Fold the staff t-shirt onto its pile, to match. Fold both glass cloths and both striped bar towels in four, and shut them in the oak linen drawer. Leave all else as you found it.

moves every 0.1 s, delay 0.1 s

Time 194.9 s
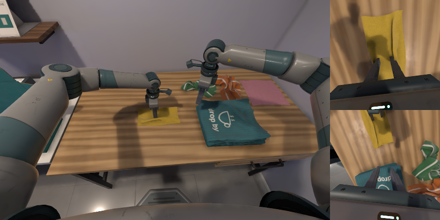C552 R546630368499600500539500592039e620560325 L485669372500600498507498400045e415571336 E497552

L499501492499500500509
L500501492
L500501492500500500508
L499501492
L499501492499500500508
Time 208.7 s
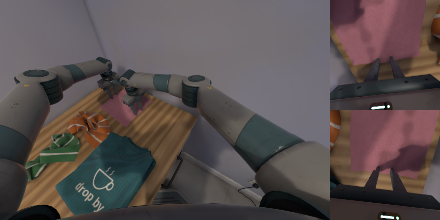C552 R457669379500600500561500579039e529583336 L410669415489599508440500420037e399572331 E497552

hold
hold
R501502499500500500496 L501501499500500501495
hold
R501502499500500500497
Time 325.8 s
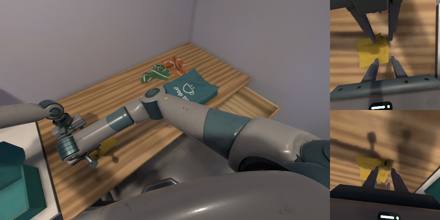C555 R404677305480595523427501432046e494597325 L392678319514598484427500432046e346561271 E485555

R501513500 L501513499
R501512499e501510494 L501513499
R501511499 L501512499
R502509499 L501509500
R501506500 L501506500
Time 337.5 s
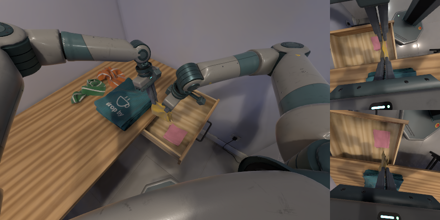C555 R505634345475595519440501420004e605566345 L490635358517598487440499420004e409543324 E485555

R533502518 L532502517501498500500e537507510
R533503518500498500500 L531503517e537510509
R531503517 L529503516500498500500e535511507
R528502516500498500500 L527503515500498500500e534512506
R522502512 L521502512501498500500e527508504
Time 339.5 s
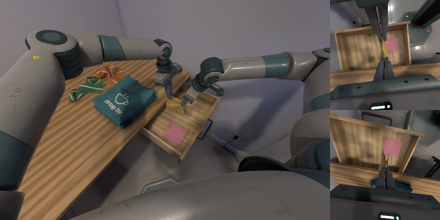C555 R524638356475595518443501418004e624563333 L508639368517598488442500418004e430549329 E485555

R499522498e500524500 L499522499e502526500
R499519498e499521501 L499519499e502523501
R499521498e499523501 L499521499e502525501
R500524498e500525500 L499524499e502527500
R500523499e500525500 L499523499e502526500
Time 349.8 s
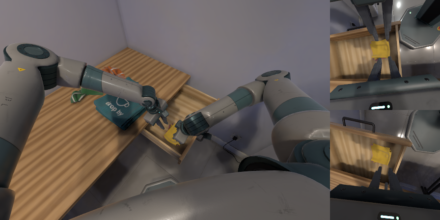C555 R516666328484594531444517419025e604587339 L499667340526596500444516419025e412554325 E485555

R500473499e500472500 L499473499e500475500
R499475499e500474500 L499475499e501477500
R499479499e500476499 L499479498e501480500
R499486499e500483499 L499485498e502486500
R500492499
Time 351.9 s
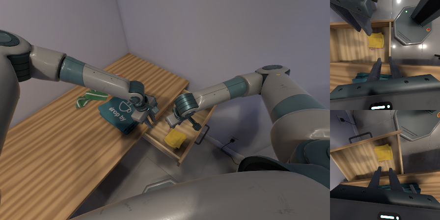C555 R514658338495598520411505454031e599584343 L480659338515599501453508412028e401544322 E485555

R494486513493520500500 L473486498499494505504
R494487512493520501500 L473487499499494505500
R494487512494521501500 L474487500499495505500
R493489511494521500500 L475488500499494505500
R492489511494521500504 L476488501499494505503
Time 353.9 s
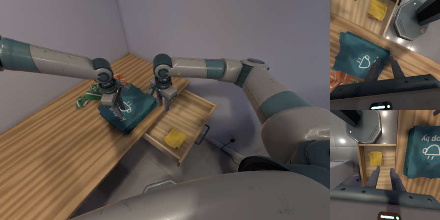C555 R497643355501600501435500576038e581583350 L441643349500600499496499400038e380532309 E485555

R486493506501522500500 L480494509500491500500
R486494506501522500500 L481494509500492500500
R486494505500522500500 L481494510501492500500
R487495506500522501500 L482495509501492500500
R486495505501522501500 L482495509500491501500
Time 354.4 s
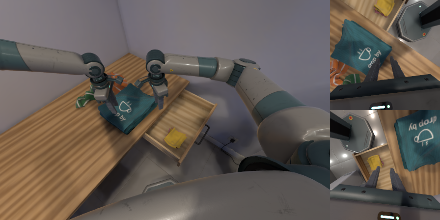C555 R491641358501600501464500593038e574584351 L433641353501600500509500400038e375532305 E485555

R487496505501522501500 L483495509500491501500
R486496505501521500500 L484496510500491501503
R487496505500522500500e485491505 L484496510500491500500
R487496505500522500500e487486506 L485497509500492500500
R487496505501522501500e487488505 L485497509500492500500
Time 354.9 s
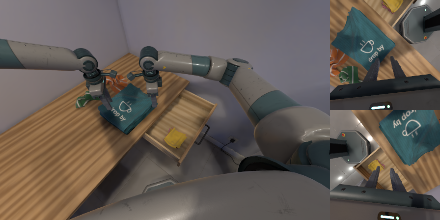C555 R485640361501600501497499600038e568582353 L425640358500600499522499403041e373532304 E485555

R487497505501522501500 L486498509501492500500
R488498505501522500500 L487498510501492500500
R488498505500522500500 L487498510501492501500
R488498505500522500500 L488497510501492501500
R488498505500522501500 L488498510501492501500e503499502
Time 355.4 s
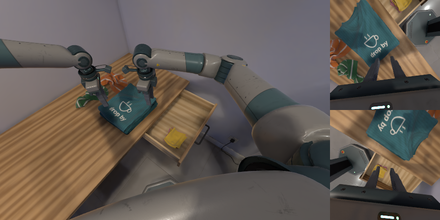C555 R479639364501600501531499595038e562582354 L419639363500600500534500406041e372533303 E485555

R488498504501521501500 L489498511501493501500
R488498504501521501500 L490498511501493501500
R488498504501522500500 L490498511501493501500
R488498504500522500500 L491498511501492501500
R488498504500522500500e486496501 L491498512501493501500
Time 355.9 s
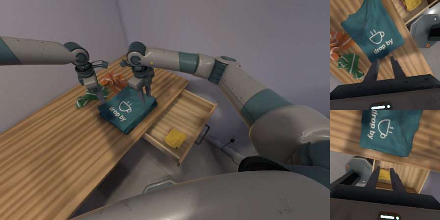C555 R474638366501600501561499579038e556583353 L414638368499600501545502411041e373533303 E485555

R488498503501522501500e487490503 L491498513501493501500
R488498503501522501500e487491502 L492498513501493500500
R488498503501522501500e486497500 L492498513502492500500
R488499503500522500500e485500499 L493498513502492501500
R488499503500522500500e484503498 L493498513501492501500
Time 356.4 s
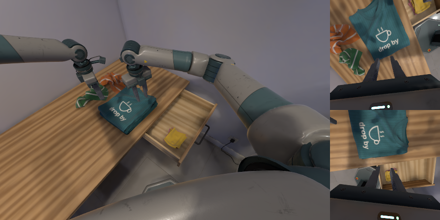C555 R468638368501600501584499554038e551581354 L410638375498600503555503416041e374534305 E485555

R488498503501522500500e484502498 L494498513501493501500
R488498503501522501500 L495498514501493501500
R488499503501522501500 L496499514501493501500
R488499503500522501500 L496499514501492501500
R488499502500521500500 L496499514501493501500
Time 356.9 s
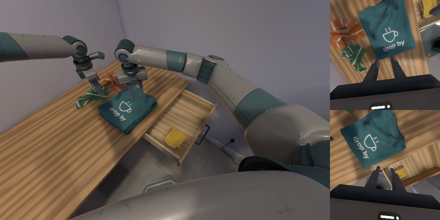C555 R462638370501600501597499523038e545582353 L408638381497600503564505423041e377536307 E485555

R488498503500521500500 L496498514501493501500
R489499502501521500500 L497498514502493501500
R490499502501519500500 L498498512502493500500
R493499501501515500500 L499499509501495500500
R495498500500511501500 L500499506500497500500
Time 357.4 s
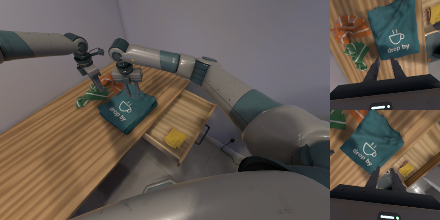C555 R457638372501600501600499493038e539582352 L406638387496600504572506430041e381538310 E485555

R498499500 L500499503500498501500
R500499500 L501499501
hold
hold
hold
hold
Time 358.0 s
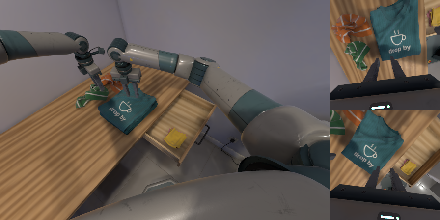C555 R456638372500600501599500487038e538582352 L406638388495600504573507432041e382538311 E485555

hold
R502499499 L502498499
R503499499
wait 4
B504502501
B510504503
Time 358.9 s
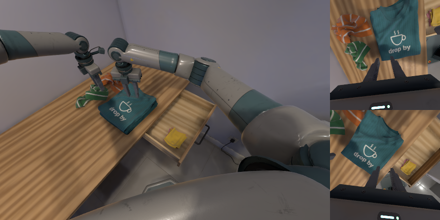C555 R457638372500600501599500487038e538583352 L406638388495600504573507432041e381538311 E485555

B518507505
B525510507
B532513509
B537516511
B541518512
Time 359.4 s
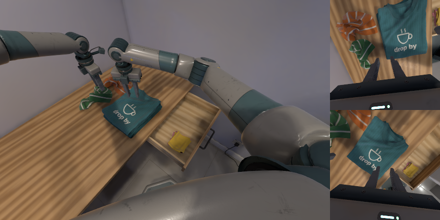C555 R456638372500600501599500487038e536583354 L406638389495600504573507432041e380539313 E485555

B544519512
B546519513
B546519513
R501499499 B546519513
B544519513
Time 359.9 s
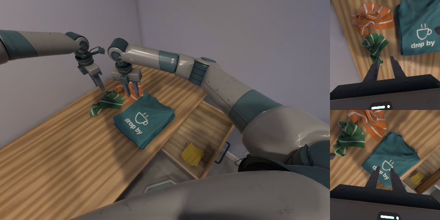C555 R457638372501600501599500487038e536583354 L406638388495600504573506432041e380538312 E485555

B541518512
B537516511
B532513509
B526510507
B519508506
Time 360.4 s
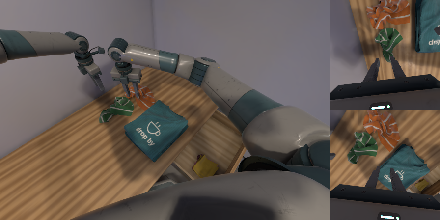C555 R457638371501600501599499487038e539582352 L406638388495600504573506432041e382538311 E485555

B512505504
hold
hold
hold
hold
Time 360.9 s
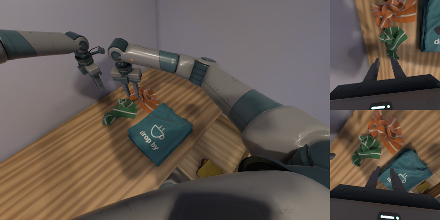C555 R457638371501600501599500487038e539583352 L406638388495600504573507432041e382538310 E485555

hold
hold
hold
hold
hold
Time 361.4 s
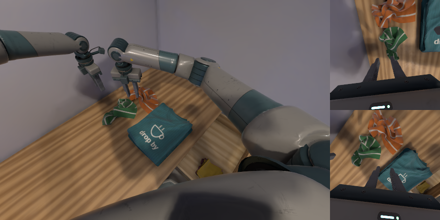C555 R457638372501600501599500487038e539582351 L406638388495600504573506432041e382538311 E485555

hold
hold
hold
R501500499
R501504499e498505500 L501503499e503509503
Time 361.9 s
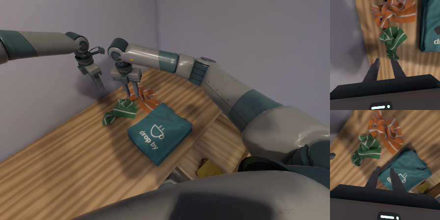C555 R457638372500600501599500487038e539583352 L406638388495600504573506432041e382538311 E485555

R501511499e498512500 L501511498e503516502
R501520499e498521500 L501520498e503525503
R501527499e498527499 L501528499e503532503
R501531499e498530498 L501531500e504535503
R501529499e498528499 L501529499e503533503
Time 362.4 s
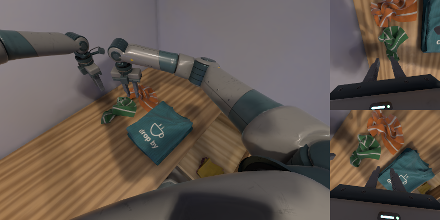C555 R457639372501600501599500487038e538584352 L406639388495600504573506432041e382540311 E485555

R501526499e498527499 L501525499e503530503
R501524499e498525500 L501523498e503528502
R501525499e498526500 L501524499e503529503
R501525499e498526500 L501524499e503530502
R501520499e498524501 L501520499e503528502
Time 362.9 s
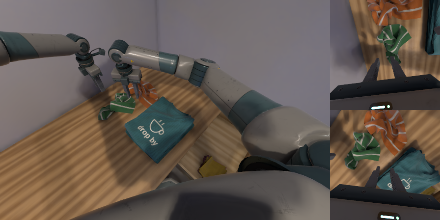C555 R456640372501600501599500487038e538584352 L406640388495600504573507432041e382540311 E485555

R501512499e498517501 L501512499e502520502
hold
hold
hold
hold
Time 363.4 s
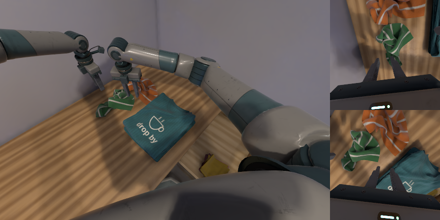C555 R457637372500600501599500487038e538582352 L406637388495600504573507432041e382538311 E485555

hold
L501500498
R499502499 L498499494500501500500
R496505500500501500500 L495497488500502500500
R492511500500502500500 L490495479499504499500
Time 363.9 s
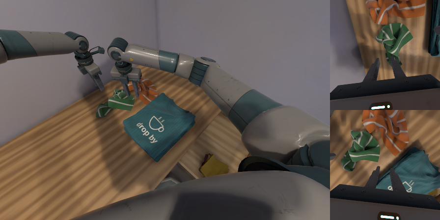C555 R456638372500600501599500487038e538583352 L405638387495600504572506431041e380537310 E485555

R488515501500503500500 L485494470499505499500
R485518501500503500500 L481493463498506498500
R484519502501503500500 L480492459498507498500e471491474
R485519502501503500500 L480492458498507498500
R487519502501504501500 L481492457498507499500
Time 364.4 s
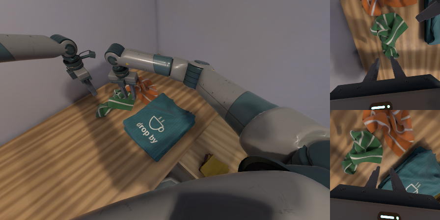C555 R450646373501600500599499483038e531585349 L398635374497600503566504425041e367533298 E485555

R489517502500504501500 L482491457497507499500
R491516502500504501500 L482491457497507499500
R493515503 L483491457498507498500e471504464
R495515502501502500500 L483492456498506499500e472506463
R496513502 L483492456499506499500
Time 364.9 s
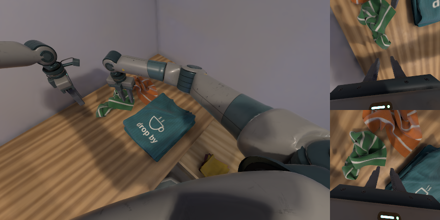C555 R445654375501600500598499478038e526588347 L389632355500600501558501418041e353532282 E485555

R497513502 L484491456499505500500
R498512502 L484491456499505500500
R498512502 L485491456499505500500
R498511502 L485492456499505500500
R498511501 L486492455499505500500
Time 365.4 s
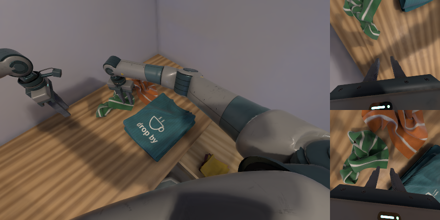C555 R444660376501600501597499477038e523590345 L381629336500600500551500414041e343532263 E485555

R499510501 L486492455499505500500e483512456
R499509501 L487491455499505500500
R500507501 L488491457499504500500
R500506500 L489492461500504500500
R501504500 L492493468500503500500
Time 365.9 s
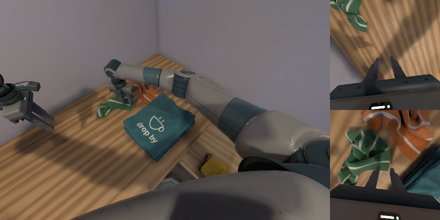C555 R443664377501600501597499477038e522591344 L375625317500600500544500410041e336537242 E485555

L495495477
R501501500 L498497487499501500500
L500499495499501500500
hold
L502499499
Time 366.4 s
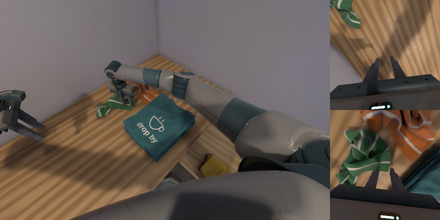C555 R443666377501600501597499477038e521592344 L372624310500600500542499409041e335538236 E485555

hold
hold
R501500498
R501502498
R501506498
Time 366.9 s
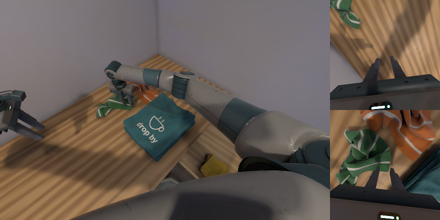C555 R443666377501600501597499477038e521592344 L372624310500600499542499409041e335538236 E485555

R501508498
R501511498
R501512499
R501512499
R502511499
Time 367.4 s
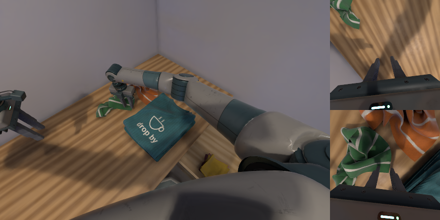C555 R442671377501600501597499477038e520594342 L372624310500600499542499409041e335538236 E485555

R502508500
R502506500
hold
R501501499500500500503
R501501499500500500503
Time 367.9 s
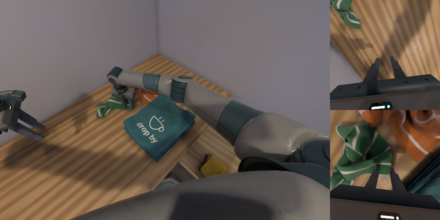C555 R443674377501600501597500477039e520595342 L372624310500600499542499409041e335538236 E485555

hold
hold
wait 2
R503501499500500501494
R504500498500500502488
R506500498
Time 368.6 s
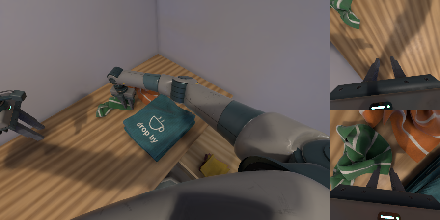C555 R443674377499600501597501477029e521596342 L372624310500600499542499409041e335538236 E485555

R506500498500500501494
R506500498
R505500498500500500495
R505500499
R505500499500500500494
